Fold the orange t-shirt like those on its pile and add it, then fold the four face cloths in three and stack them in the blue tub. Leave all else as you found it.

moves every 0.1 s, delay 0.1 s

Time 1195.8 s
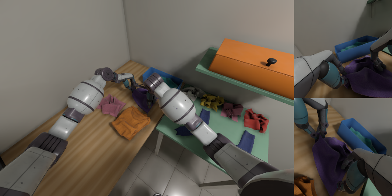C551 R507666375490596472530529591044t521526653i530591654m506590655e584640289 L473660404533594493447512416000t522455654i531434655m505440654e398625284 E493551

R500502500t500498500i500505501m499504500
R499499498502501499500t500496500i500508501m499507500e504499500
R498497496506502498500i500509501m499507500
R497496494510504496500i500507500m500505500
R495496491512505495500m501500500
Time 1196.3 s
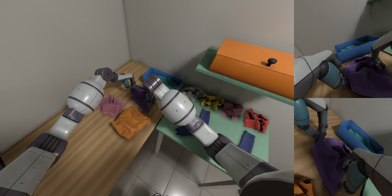C551 R506664373493598480534521592056t521522653i530599655m505598655e585640287 L473660404533594493447512416000t522455654i531434655m505440654e398625284 E493551

R493498490513506494500i500497500m501497500
R493501490513505494500i500495500
R494504491510504495500
R496504494507503497500
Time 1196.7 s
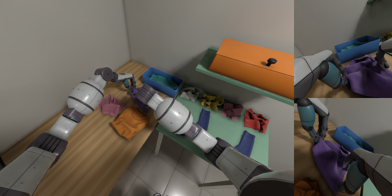C551 R504664370500600499542502591053t521522653i530596655m506595655e585643284 L473660404533594493447512416000t522455654i531434655m505440654e398625284 E493551

R497502497504502498500i500499500
R499501499
hold
hold
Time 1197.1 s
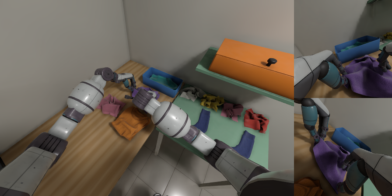C551 R503665370501600502544497590052t521522653i530595655m506595655e584643283 L473660404533594493447512416000t522455654i531434655m505440654e398625284 E493551

R501504500
R500507500
R500509499
R500508500
R500505500
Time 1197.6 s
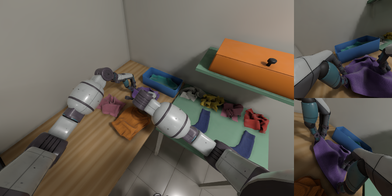C551 R503668370501600502544498590052t521522653i530595655m506595655e584644282 L473660404533594493447512416000t522455654i531434655m505440654e398625284 E493551

hold
R500504500t501500500
Ri500499499
Rt501501500i500497500m500498500
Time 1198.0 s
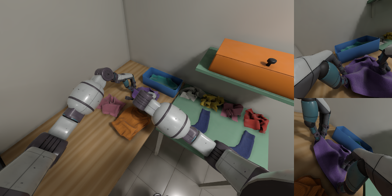C551 R503668370501600502544498590052t521522653i530594654m506595655e584644282 L473660404533594493447512416000t522455654i531434655m505440654e398625284 E493551

R501504501t501505500i500494500m500495500
R501504502i500495500
R502504503i500494500m500495500
R502504503t500505500i500494500m500495500
R502504503m500495500
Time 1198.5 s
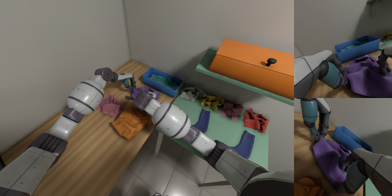C551 R504668371501600502544498590044t521524653i530588655m506589654e584643282 L473660404533594493447512416000t522455654i531434655m505440654e398625284 E493551

R502504503t500505500i500494500m500495500
R502504503t501505500i500494500m500495500
R502504504t501506500i500494500m500495500
R502504504t501506500i500494500m500495500
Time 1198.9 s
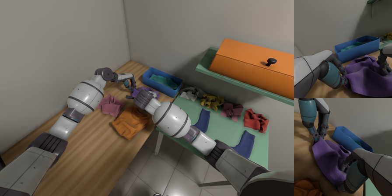C551 R504668372501600502544498590035t521526654i530581655m506583654e584643283 L473660404533594493447512416000t522455654i531434655m505440654e398625284 E493551

R502504503t501507500i500494500m500495500
R502504503t500507500i500493500m500495500
R502504503t500507499i500493499m500495500
R502504503t500508499i500493499m500495500
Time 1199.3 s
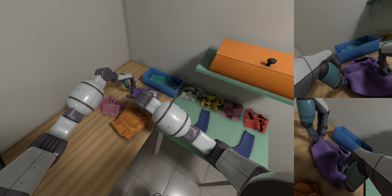C551 R505668373501600502544498590023t521531654i530574655m506576654e584643283 L473660404533594493447512416000t522455654i531434655m505440654e398625284 E493551

R502504503i500494499m500495500
R503504504t501506500i500495500m500495500e504498501
Rt501505500i500496500m500495500e504497501
Rt501505500i500496500m500496500
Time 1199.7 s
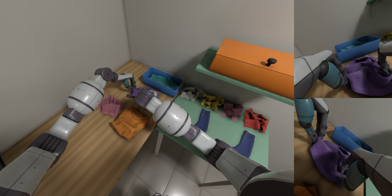C551 R506668374501600502544498590010t521537653i530567654m506570654e585642284 L473660404533594493447512416000t522455654i531434655m505440654e398625284 E493551

R501504501t500506500i500495500m500496500
Rt500506500i500495500m500495500
Rt500502500
Rm500495500
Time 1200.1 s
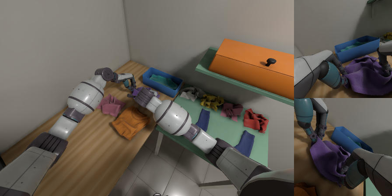C551 R506668374501600502544498590004t521540654i530563655m506565655e585642284 L473660404533594493447512416000t522455654i531434655m505440654e398625284 E493551

Rt501511497i500493498m500498499
Rt502525493i499485494m500495497
Rt504537486i498478490m500492495
R500504501t505539484i498475488m501491494
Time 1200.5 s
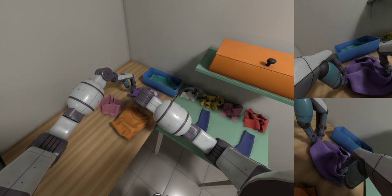C551 R506668374501600502544498590000t521541654i530562655m506562654e585642284 L473660404533594493447512416000t522455654i531434655m505440654e398625284 E493551

Rm501491495
R501500501502499500500 L499498501501500501500
R503495501503499501500t505538484 L498494501503501502500
R504490501504499501500 L498490501504501502500
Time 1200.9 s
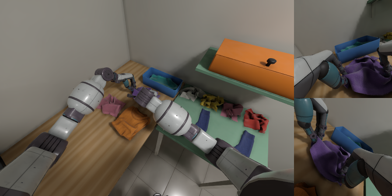C551 R506667374501600503543497590000t521543654i530562655m506561653e587642283 L473659404532595494446512416000t522455654i531434655m505440654e397625284 E493551

R504486501504499501500m501491495 L497489501504501502500
R505485500505499500500 L497489501505501503500
R505484501505499500500 L497488500505501503500
R505483501505498501500 L497487500506501503500
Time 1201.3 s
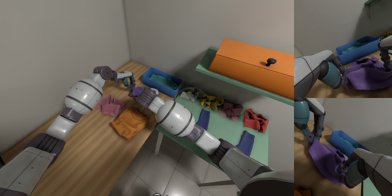C551 R508662375500600510542491590000t521543654i530562655m507561653e590641283 L472654405528596500445516418000t522455654i531434655m505440654e395624283 E493551

R505481501506498502500e513496501 L497486500506502504500
R506479501506498501500e514495501 L499484500506502504500
R506478502507498501500e513495501 L500481500507501503500
R507475503507498501500e512494501 L500477500507501501500
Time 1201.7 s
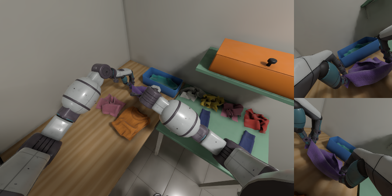C551 R510653376498598518539484591000t521543654i530563655m507561653e595639283 L470648405523597508442520421000t522455654i531434655m505440654e392622283 E493551

R507474502507498501500e512494501 L500478499506501499500
R506470503507499500500e509493504 L502473501505500497500
R507469504507500498500e507492508 L504471503505500496500
R507467505507500497500e505492510 L506468505506500495500
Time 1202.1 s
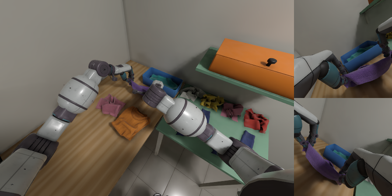C551 R513641377497596528538475589000t521543654i530563655m507561653e599636285 L471637406525595517442528424000t522455654i531434655m505440654e390621282 E493551

R506465505507500497500e504491512 L508467506506500495500
R507464505508500496500e504490513 L510465507506500495500
R508464506508500496500e505489513 L511466508506500495500
R510465507508500497500e505489513 L512467509506500495500
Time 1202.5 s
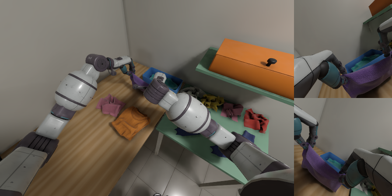C551 R516625380501592539536463586000t521543653i530563655m507561653e601632290 L475622409531592525444539427000t522455654i531434655m505440654e392620285 E493551

R511464509507501497500e505488514 L512465510506500496500
R513465511506503497500e503488515 L514465511505500496500
R515462513506504497500e501486517 L516464513504500497500
R517464514505505497500e501486517 L518468514504500497500
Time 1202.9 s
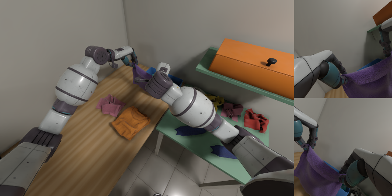C551 R521610384506588548537453581000t521544653i530563655m507562653e603627297 L481607414537587532447548430000t522455654i531434655m505440654e396618291 E493551

R519467516504505498500e502486516 L520471515504500497500
R520474517504505498500e505488512 L520478516504500497500
R520481517504504498500e507489507 L519486516504500498500
R519489517504505498500e506492505 L519493516503500498500
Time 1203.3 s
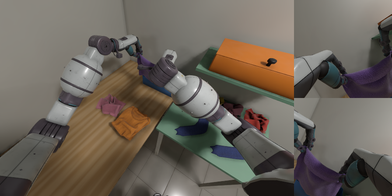C551 R529597391513584552540448575000t521544653i530563655m507562653e604622302 L489596420540584536449553433000t522454654i531433655m505439654e403615298 E493551

R518496517503506497500 L519497516502500498500
R517500516501507497500 L518501516502500499500
R517500517501507498500 L517500516502500499500
R516500516501507498500 L516500515502499499500
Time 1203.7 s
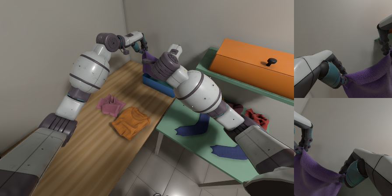C551 R537594398520582553545444569000t521544653i530563655m507562653e605619304 L497595427542582539450556435000t522454654i531433655m505439654e410613303 E493551

R516501515501506498500 L516501514
R515500514501505498500e502494505 L514500513501500499500
R514500514501505498500e502493505 L514499512502500499500
R513500514500505498500 L512500512
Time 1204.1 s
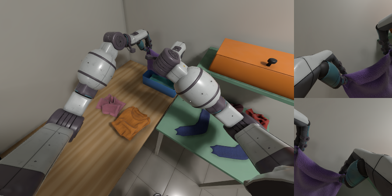C551 R544595405527581552549442565000t521544653i530563655m507562653e605617305 L503595433543581540451558435000t522454654i531433655m505439654e416612307 E493551

R511500512500504498500 L512500511501500499500e506491508
R511501511501504499500 L511500511501500499500e497486510
R511500511501504499500 L510501510e498487509
R508500508 L507501507e502493506
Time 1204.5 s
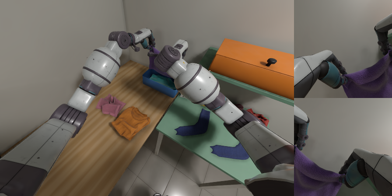C551 R550595410532580550552441561000t521544653i530563655m507562653e605616307 L508595439544580541451559436000t523454654i531433655m505439654e417607311 E493551

hold
hold
R500500500 L499500500
hold
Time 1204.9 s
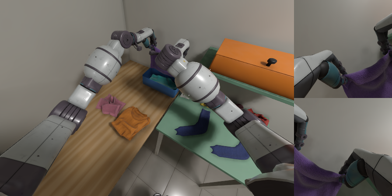C551 R551595411533580550553441561000t521544653i530563655m507562653e605616307 L510595440544580541451559436000t523454654i531433655m505439654e418606311 E493551

hold
hold
hold
hold
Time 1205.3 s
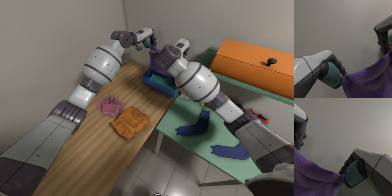C551 R551595412533580550553440561000t521544653i530563655m507562653e605616307 L509595440544580541451560436000t522454654i531433655m505439654e418606311 E493551

hold
hold
hold
hold
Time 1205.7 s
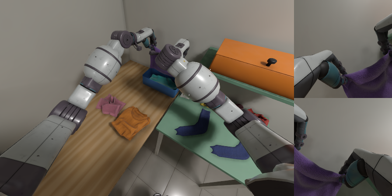C551 R551595412533580550553440561000t521544653i530563655m507562653e605616307 L509595440544580541451560436000t522454654i531433655m505439654e418606311 E493551

hold
hold
hold
hold
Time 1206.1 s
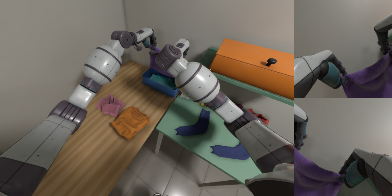C551 R551595412533580550553440561000t521544653i530563655m507562653e605616307 L509595440544580541451560436000t522454654i531433655m505439654e418606311 E493551

hold
hold
hold
hold
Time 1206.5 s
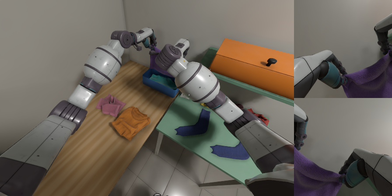C551 R551595412533580550553440561000t521544653i530563655m507562653e605616307 L509595440544580541451560436000t522454654i531433655m505439654e418606311 E493551

hold
hold
hold
Re491509497
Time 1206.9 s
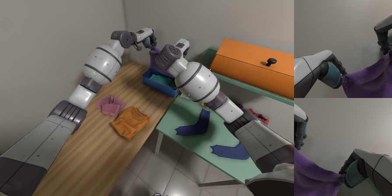C551 R551595412533580550553440561000t521544653i530563655m507562653e605616307 L509595440544580541451560436000t522454654i531433655m505439654e418606311 E493551

Re482519492
Re477523490
R499499500e477521490
Re483515493
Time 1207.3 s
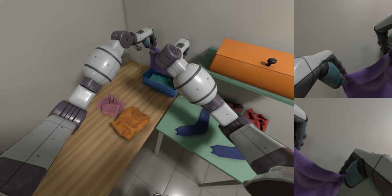C551 R551595412532580550553441561000t521544653i530563655m507562653e597624303 L509595440544580541451560436000t522454654i531433655m505439654e418606311 E493551

hold
hold
hold
hold
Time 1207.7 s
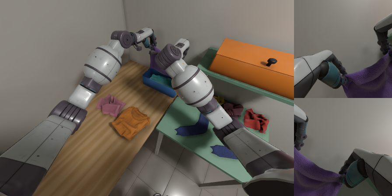C551 R551595412533580550553441561000t521544653i530563655m507562653e595626303 L509595440544580541451560436000t522454654i531433655m505439654e418606311 E493551

hold
hold
R502502500 L501502500
R503504500499500501500 L503503501499500501500
